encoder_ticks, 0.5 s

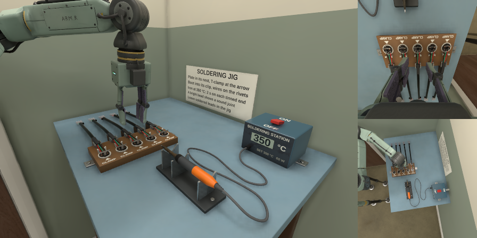R joints -81 105 73 131 -110 -98 43, 550 95 96, -3 11 -99, -99 10 5, 41. Torso joints 589. Base. Camera 325 -343 283, 62 68 -38, 74 -68 0
1129,3248,2882,3536,793,931,2542,41,589,0,0,2048

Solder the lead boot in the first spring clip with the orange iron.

1509,3374,2984,3471,720,841,2286,43,591,0,0,2048
